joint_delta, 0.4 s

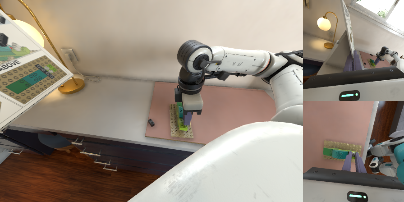R joints 86 68 -74 138 -79 109 17, 276 -285 88, -10 -14 -99, -81 59 0, 14. L joints 106 121 -65 123 153 -64 -7, 317 329 385, 66 -72 -22, -56 -66 50, 3. Torso joints 270. Base. Camera 140 -41 441, 61 -36 -71, -50 -86 0

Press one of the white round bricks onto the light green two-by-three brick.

R490502494497485494493486 L504503493503504506494497
